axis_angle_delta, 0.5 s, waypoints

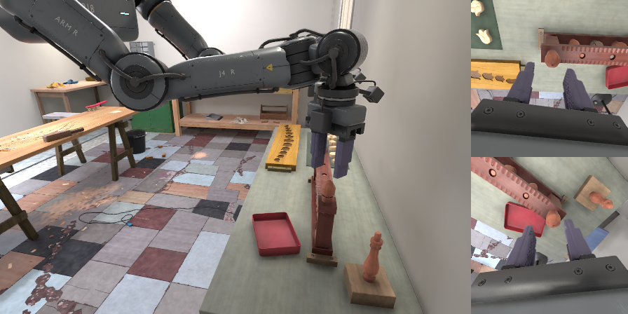R 625 -145 898, 0 0 -100, 72 -70 0, 46. L 625 164 899, 0 0 -100, -15 -99 0, 46. Base. Camera 570 -662 1123, -23 90 -38, 97 24 -3

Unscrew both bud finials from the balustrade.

right position: 0.4 -0.6 -3.5; rotation: 0.00 0.00 -1.00 49.8
left position: 0.6 -0.5 -3.9; rotation: -0.01 0.00 -1.00 18.9
base: 0.0 0.0 0.0
